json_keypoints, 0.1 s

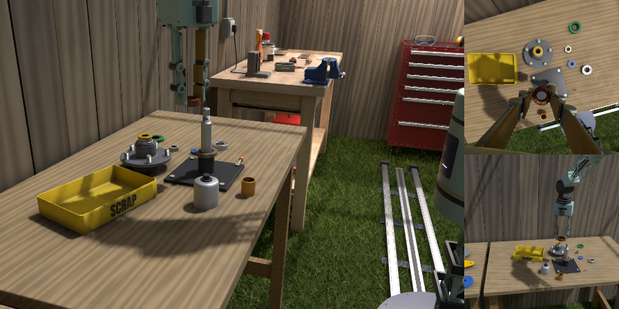R 798 295 227, -1 0 -100, -42 -91 1, 47. Base. Camera 423 1234 460, 25 -90 -36, -96 -28 3
{"arm": {"points": [799.2, 295.6, 347.5, 811.9, 325.7, 227.2, 783.7, 264.5, 227.8]}, "base": [0.0, 0.0, 0.000]}

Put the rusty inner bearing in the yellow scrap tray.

{"arm": {"points": [827.6, 334.7, 320.5, 843.3, 359.0, 200.4, 811.7, 309.7, 200.5]}, "base": [0.0, -0.1, 0.000]}
